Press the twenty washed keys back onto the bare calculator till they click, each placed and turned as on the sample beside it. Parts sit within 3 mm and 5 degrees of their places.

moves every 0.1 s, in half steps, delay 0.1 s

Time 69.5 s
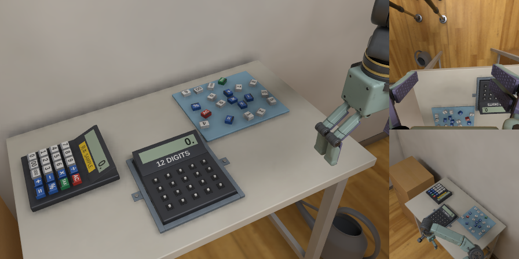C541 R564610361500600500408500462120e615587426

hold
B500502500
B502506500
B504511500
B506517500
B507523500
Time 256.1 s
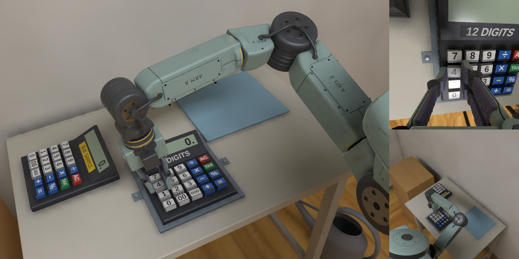C541 R473660386513599506589486544024e545596423

R500500500500500500506
hold
hold
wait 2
R501490502496500508500
R500484500492500516500e532520524
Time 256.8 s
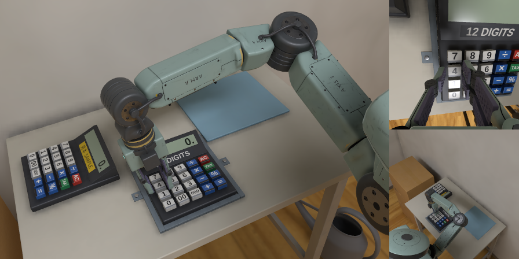C541 R473660386512599506589486544030e546596424

R489486495489500523500e529542531
R476498487487500524500e519544526
R476504487490500517500
R488510494
R496514498
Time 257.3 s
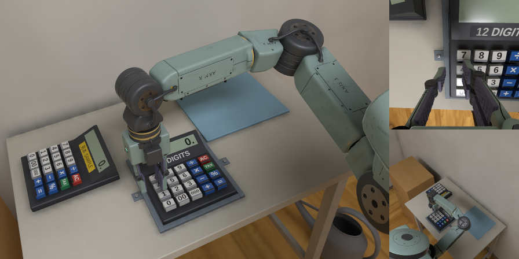C541 R469658384496600497589505545030e551603429

R499520498
R500522500
R500526500500500500500
R500526500
hold
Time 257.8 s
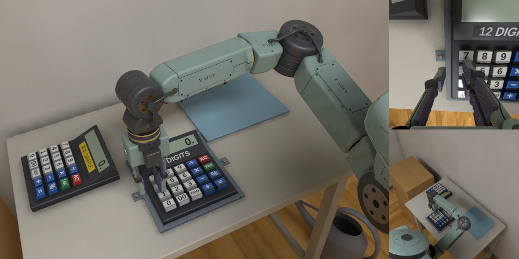C541 R469659384496600498589504545030e550603429

hold
R499500498500500497540
R500476500503500493540
R512462504504500495540
R527454510502500499540
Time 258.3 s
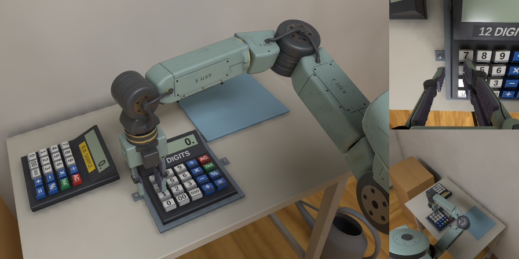C541 R469657384500600500589500545041e549600427

R545450519500500500540
R557438526500500500540
R566430527499500498540
R565432525499500498540e563480509
R551448520499500498540
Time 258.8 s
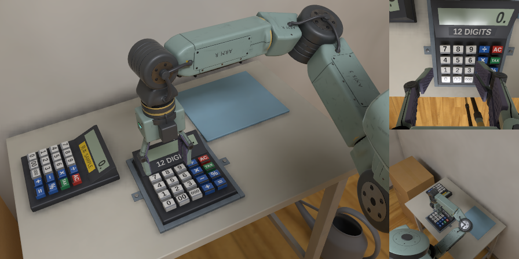C541 R483641389500600500589500545084e564594430

R531468512
R513484505
R504494502
hold
hold
